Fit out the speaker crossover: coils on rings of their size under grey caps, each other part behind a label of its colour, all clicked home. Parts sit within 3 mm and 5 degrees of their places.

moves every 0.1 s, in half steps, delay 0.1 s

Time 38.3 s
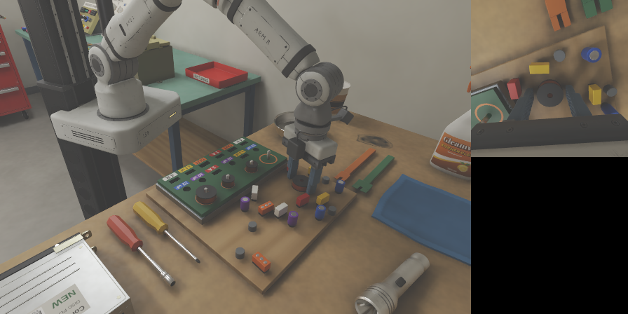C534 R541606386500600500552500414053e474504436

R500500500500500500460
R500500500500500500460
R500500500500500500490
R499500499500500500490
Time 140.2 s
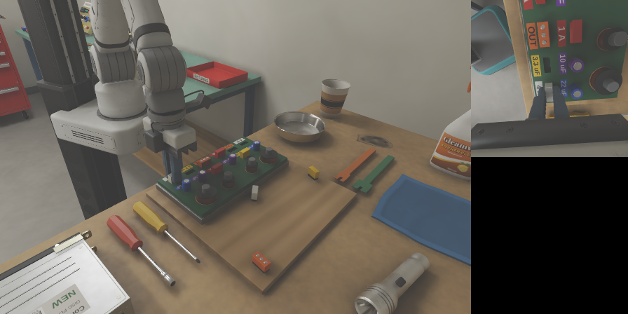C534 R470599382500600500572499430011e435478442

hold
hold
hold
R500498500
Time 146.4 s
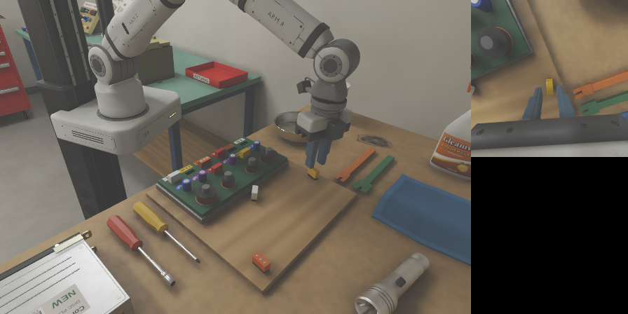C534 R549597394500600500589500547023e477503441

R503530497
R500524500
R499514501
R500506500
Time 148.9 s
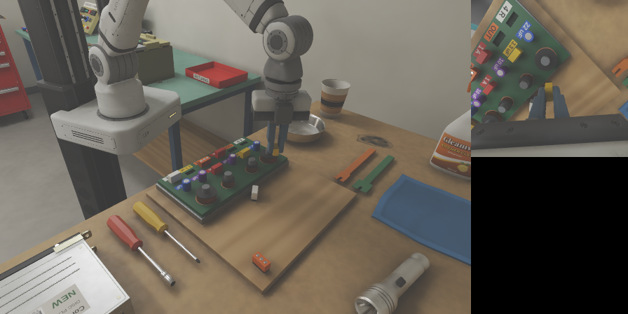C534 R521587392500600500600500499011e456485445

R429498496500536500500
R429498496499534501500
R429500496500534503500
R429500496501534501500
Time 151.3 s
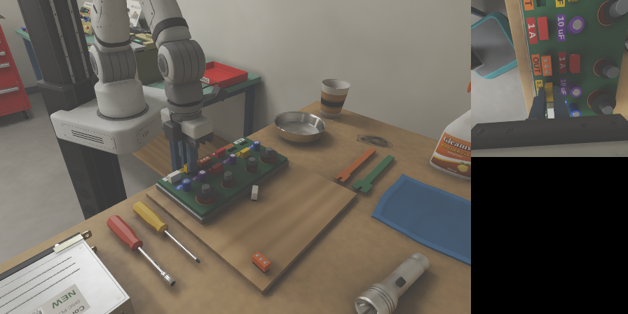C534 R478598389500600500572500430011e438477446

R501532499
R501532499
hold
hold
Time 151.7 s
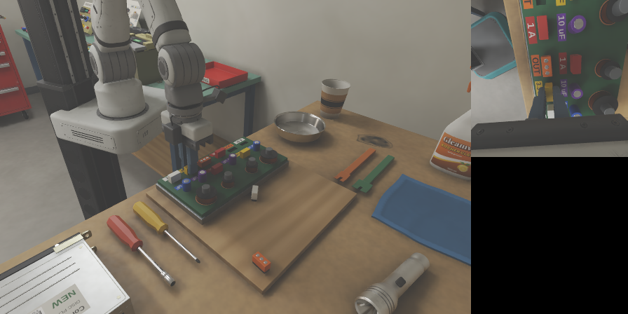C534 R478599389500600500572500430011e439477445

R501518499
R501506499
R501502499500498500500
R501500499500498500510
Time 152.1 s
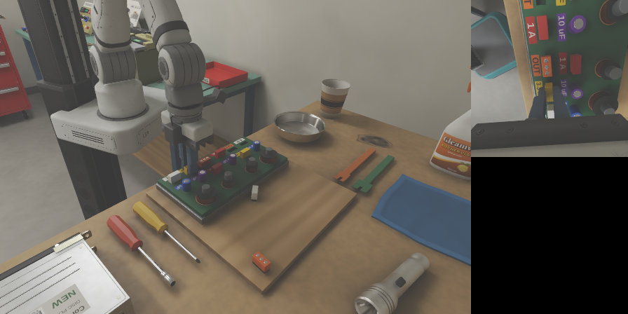C534 R478599389500600500572500431011e438477446

hold
hold
hold
R500496500
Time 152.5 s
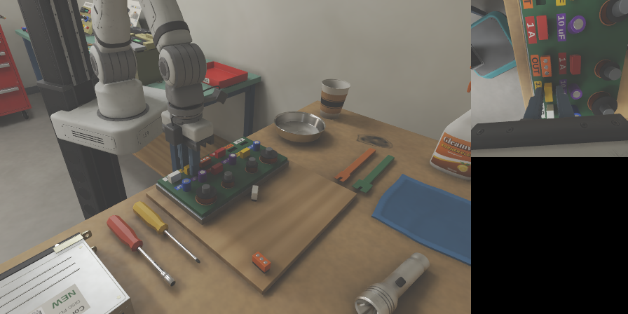C534 R478599389500600500572500431021e438477445

R499484501
R500470500500502500500
R506462492500510500500
R513464479500518500504
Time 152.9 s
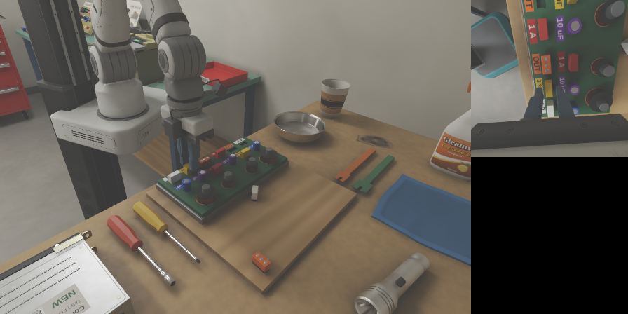C534 R478594388500600500570500429021e437476448

R520480466500526500500
R525494459500534500500
R529500455500538500500
R529500455500538500500
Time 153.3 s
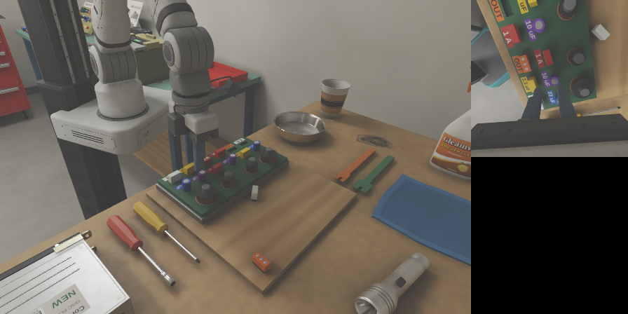C534 R484591380500600500552500414025e440479443

R528500454500538500500
R528500454500538500500
R529500455499538499500
R528500457499538499500
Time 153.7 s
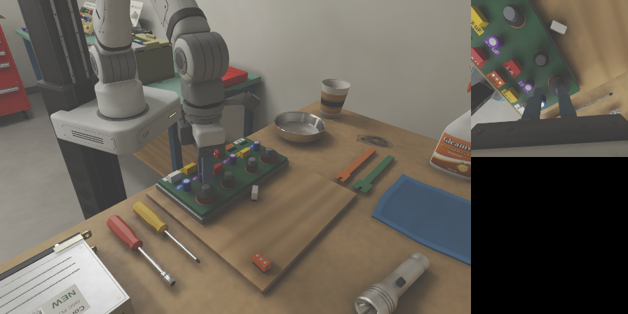C534 R490591370500600500525500403025e444484436

R528500457500538500500
R529500455500536500500
R529500455500536500500
R526500455499538499500
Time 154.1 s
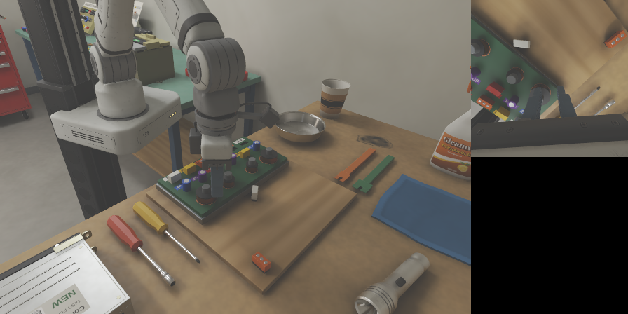C534 R496591361500600501497501400025e449490429

R526500455499538499500
R529500455500538500500
R529500455500538500500
R528502457500536500500
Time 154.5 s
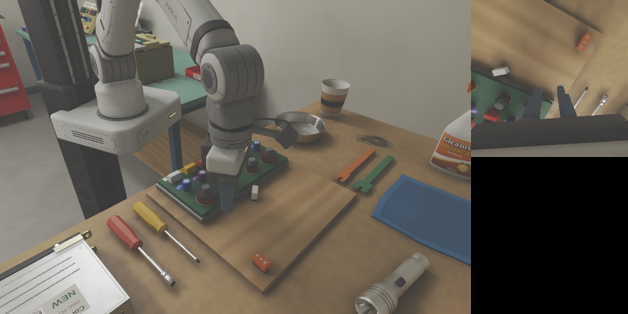C534 R501591352500600500472500404025e452496424

R526502455500536500500
R528502454500538500500
R529504455497538500500
R528508457497538500500
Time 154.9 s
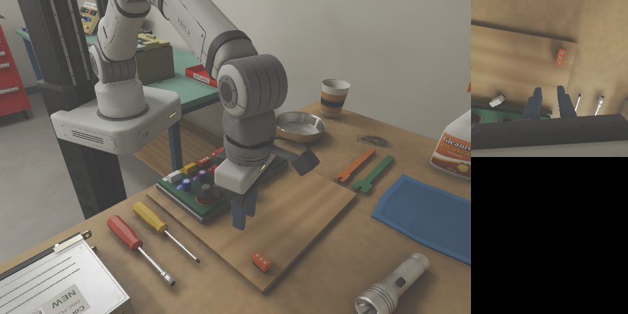C534 R508592341500600500444500417025e457508416

R528512457500538500500
R525518457500534500500
R519524468499524499500
R512522483499514499500
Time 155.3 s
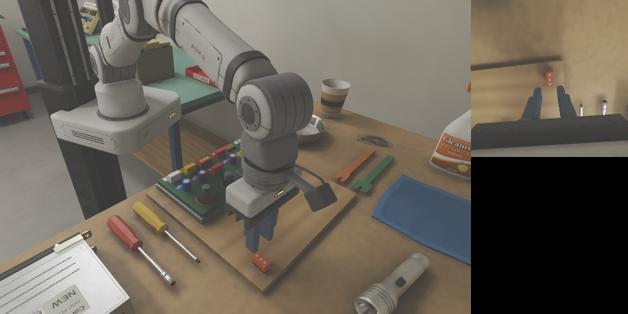C534 R513596333500600500425500433025e462521409

R503514494
R501506499500502500500
hold
hold
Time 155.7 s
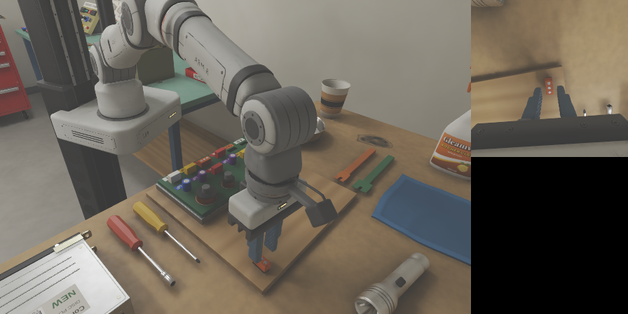C534 R514597332500600500423500436025e462523408

R499512501
R497526503500498500500
R499530501
R500522500
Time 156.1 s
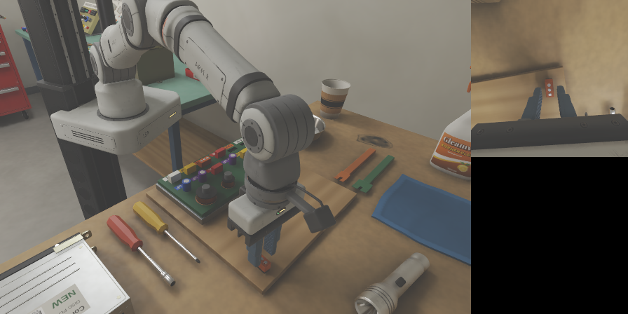C534 R514602332500600500424500435025e463524408

R500514500
hold
R500502500
R500500500500500500475
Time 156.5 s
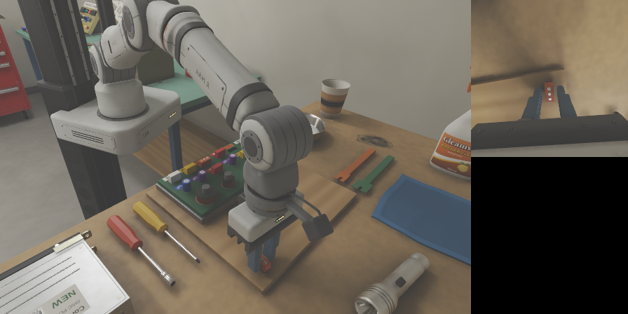C534 R514604332500600500424500435025e463524408

hold
hold
hold
hold
hold
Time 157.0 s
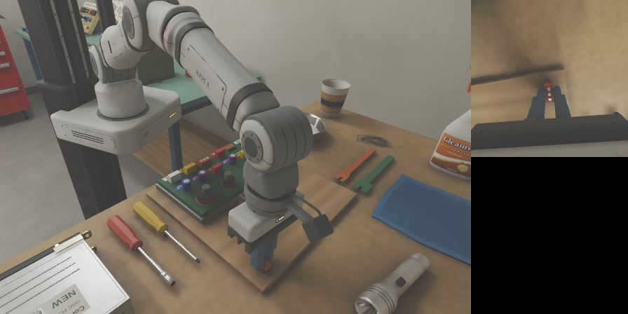C534 R514604332500600500424500435013e463524408

R499496501
R499484501
R498466507500496500500
R497444523500488500500
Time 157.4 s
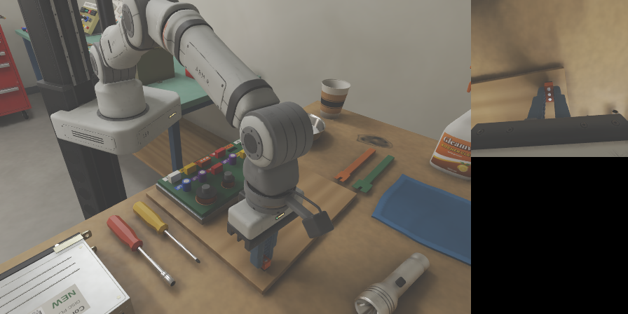C534 R513600333500600500425500434013e462522408

R494430539500478500500
R491440554500470500500
R490460559500464500500
R490478562501462501500
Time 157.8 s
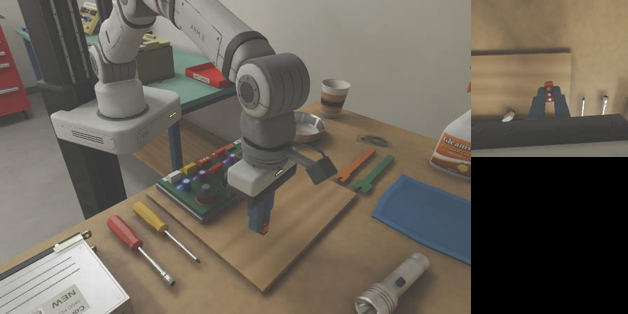C534 R512588343500600500440500420013e459507417

R490486565501462501500
R490492565500462500500
R490496565500464500500
R489498563501464501500
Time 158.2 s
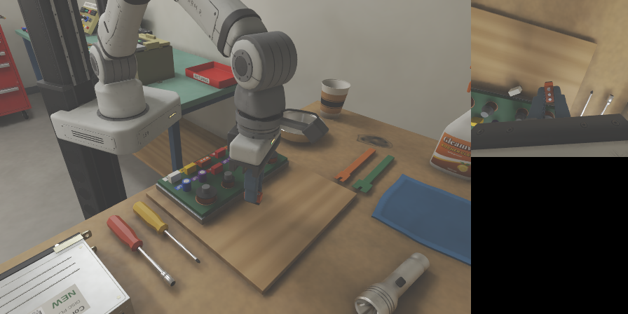C534 R510586357500600499465499406013e456496427

R490500565503462500500
R490500565501462499500
R489498563500462500500
R490498565500462500500
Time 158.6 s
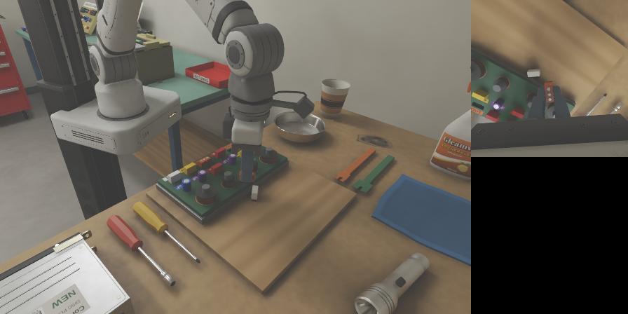C534 R508586371500600500493500400013e453488435

R490500565500462500500
R489500563500464500500
R490500565501464501500
R492500563501462501500
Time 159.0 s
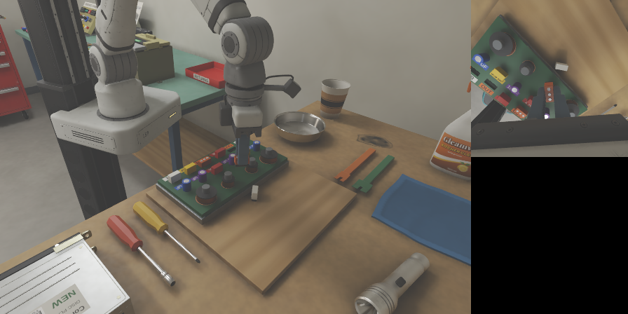C534 R506587385500600500520500402013e449482444

R492500563500462500500
R489500563500462500500
R489502563500462500500
R489506563501462501500
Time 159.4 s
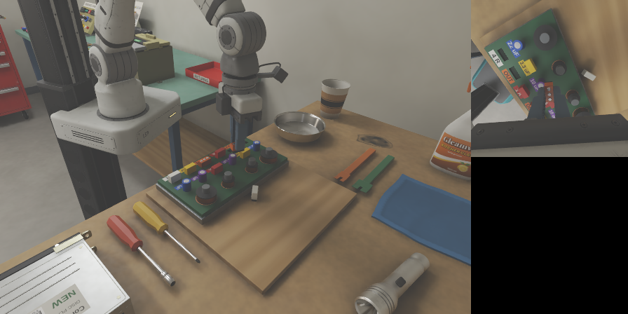C534 R504587399500600499548499412013e446477452

R492512563501464501500
R492522561501466499500
R492532555501468499500
R494532537500478500500
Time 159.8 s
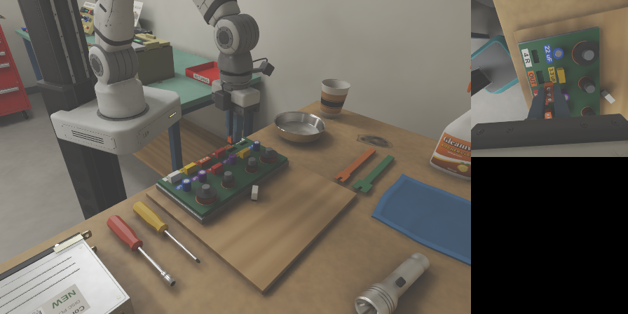C534 R502591412500600500569500427013e444475457

R497528517500490500500
R499516504
R500504500
hold
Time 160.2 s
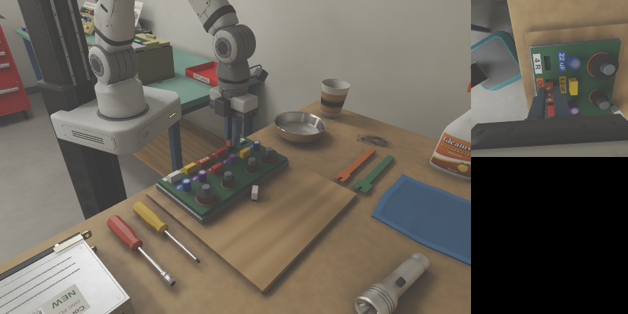C534 R502595414500600500572500431013e445475457

hold
R501506501
R501512501
R501514501
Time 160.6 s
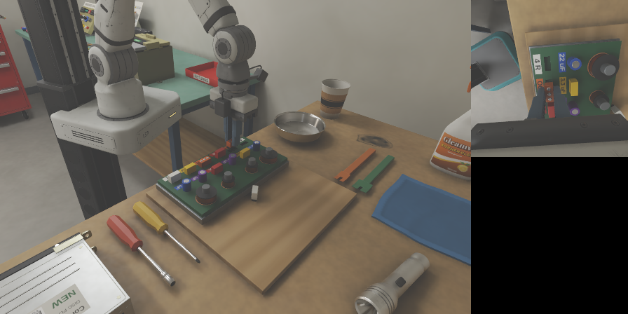C534 R502596414500600500572500431013e446476457

R500512500500502500500
R500512500
R500514500
R500518500
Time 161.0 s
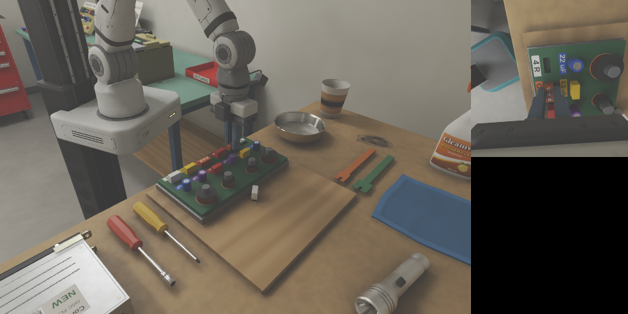C534 R502599414500600500571500430013e447477456

R500520500
R500528500
R500534500
hold
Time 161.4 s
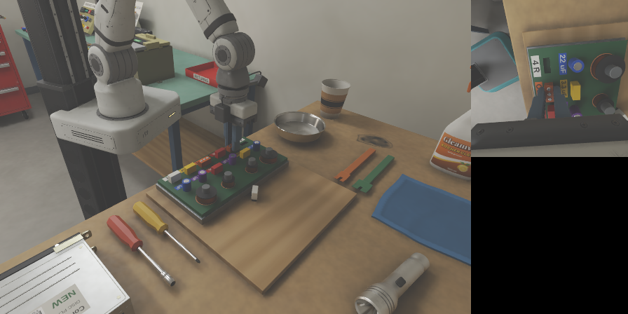C534 R502599414501600499571499430013e448477455

hold
R500518500
R500506500
R500502500
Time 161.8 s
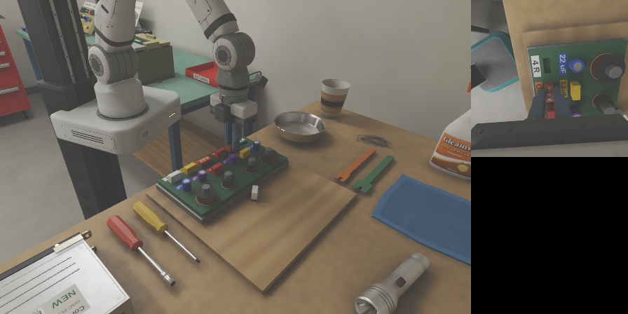C534 R502599414500600500571500430013e447477456

R500500500500500500510
hold
hold
hold
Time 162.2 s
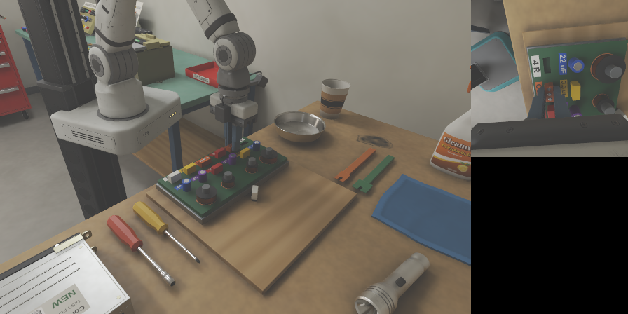C534 R502599414500600500571500430021e447477456

hold
hold
R500496500
R500484500
R501472496500498500495
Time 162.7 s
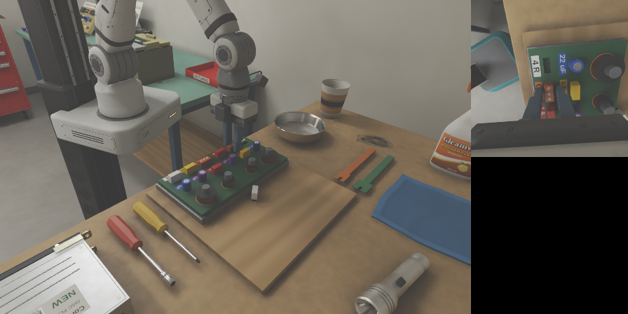C534 R502599414500600500571500430023e447477456

R506464477500490500500
R514464456500480500500
R518478435500472500500
R521492424500466500500
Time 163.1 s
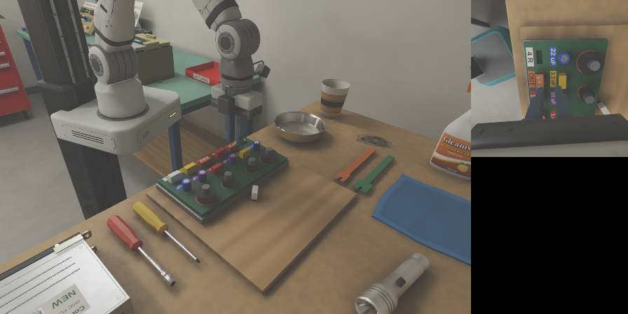C534 R504591405500600500580500440018e446477454

R524498418500464500500
R524500418500464500500
R523504417500464500500
R523508417499464501500
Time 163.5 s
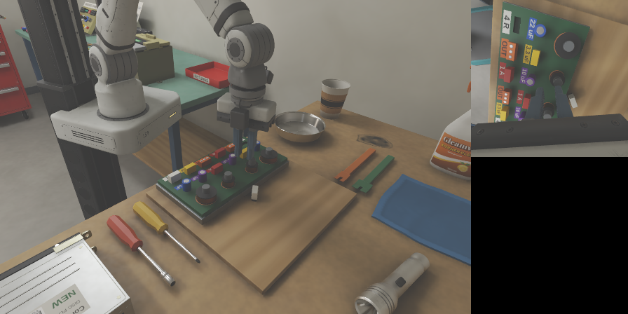C534 R509591388500600501593500464018e452484443

R523514423497466500500
R520522434499470499500
R511524456500480500500
R506522477500490500500
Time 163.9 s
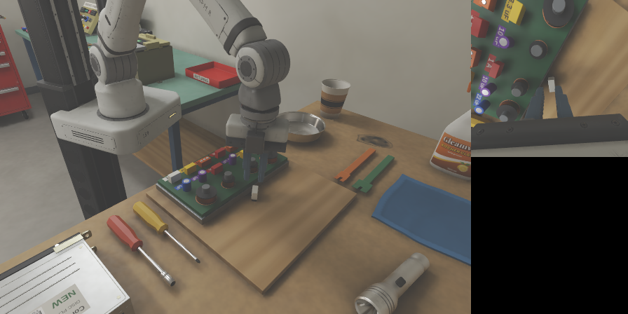C534 R513595374500600501599500485018e457492434

R503512494
hold
hold
R500500500
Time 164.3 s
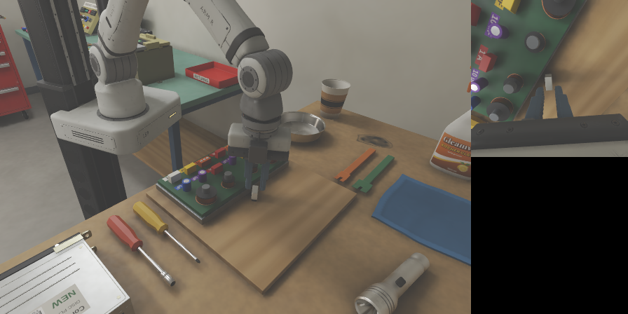C534 R513597373500600500599500486018e458493433

R500502500
R500514500
R500526500
R500530500
R500526500
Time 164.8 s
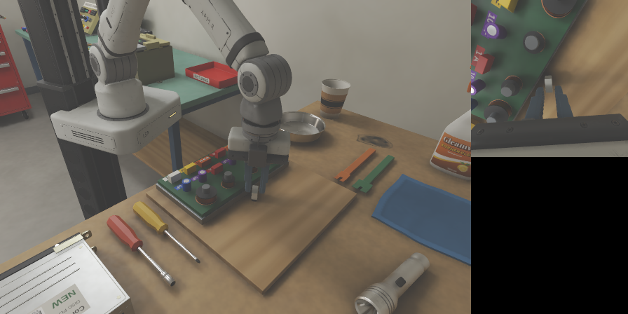C534 R514601373500600500599500486018e459495432

R500516500
R500506500
hold
hold
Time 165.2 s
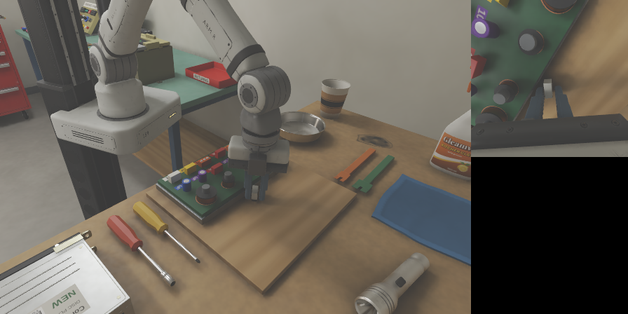C534 R514604373500600500599500486018e460495431

R500500500500500500482
hold
hold
hold
hold
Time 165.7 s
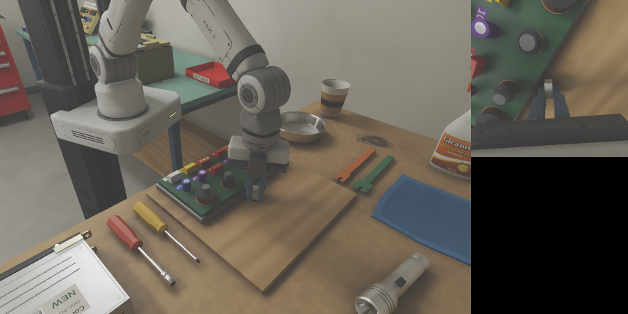C534 R514604373500600500599500486011e460495431

hold
R500496500
R500484500
R500466503
R498440513500504500500
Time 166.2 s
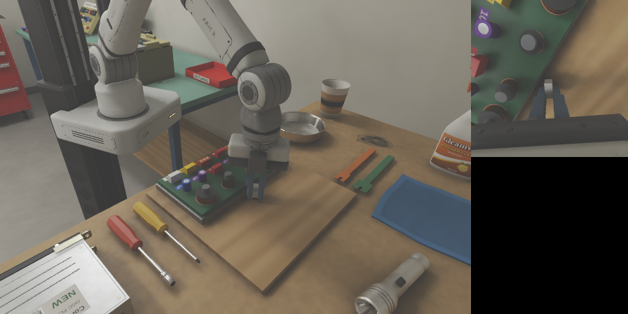C534 R514600373500600500599500486011e459494432

R495422527500510500500
R492432547500518500500
R490456568500526500500
R489480583500532500500
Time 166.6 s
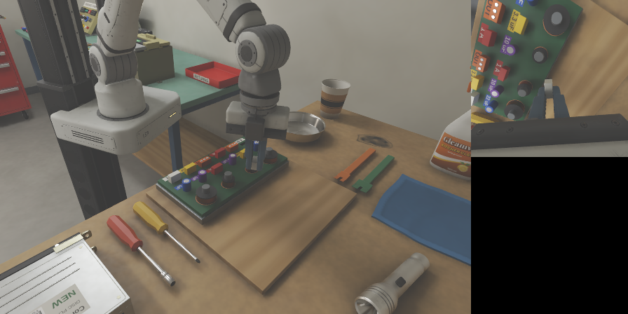C534 R512587382500600500596500473011e453485441

R488494592500536500500
R487500596501536501500
R487502596503536500500
R487506596501536499500
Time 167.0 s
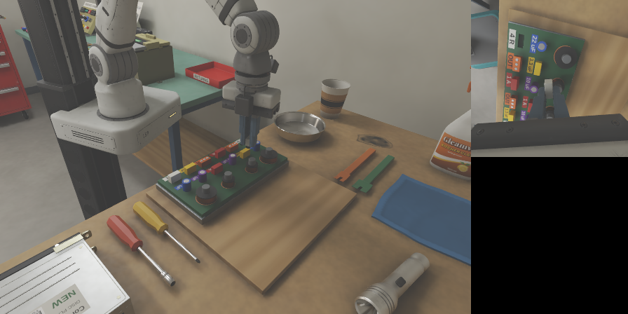C534 R510587403500600500586500449011e448478453

R488512592500534500500
R492524575500528500500
R493534554501520501500
R495534527503512500500
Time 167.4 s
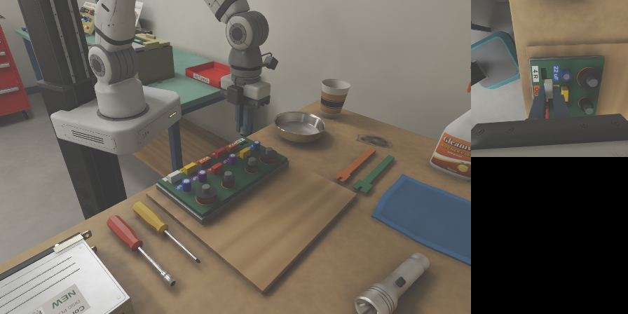C534 R508590418500600499574499433011e446475460

R498528507
R500516500
hold
hold
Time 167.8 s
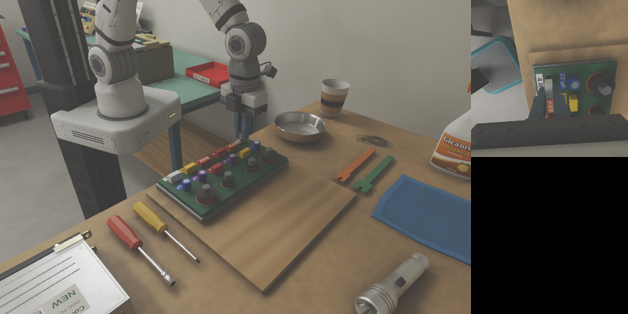C534 R508595420500600500572500430011e448476459

hold
R500506497
R500510497
R500512497
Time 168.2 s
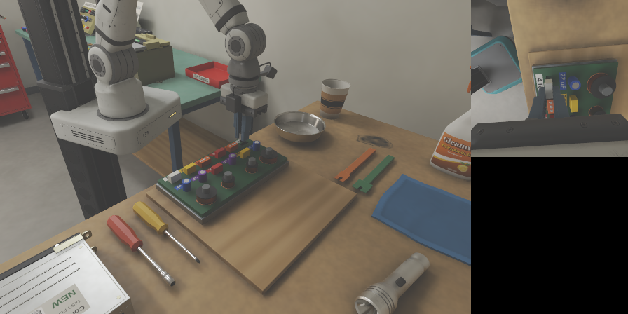C534 R508596420500600500572500430011e449476459

R500512500
R500512500
R501514499
R501520499
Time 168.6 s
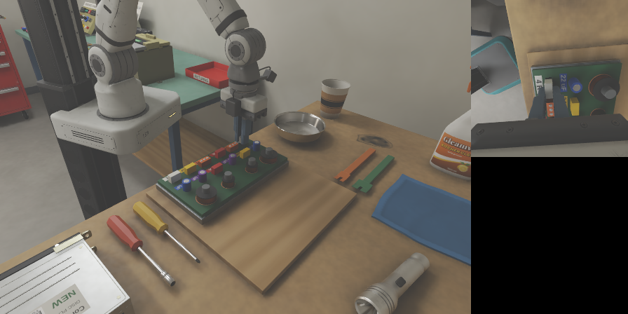C534 R508598420500600501572500430011e450477458

R500524497
R500530497
R500532497
R500528497
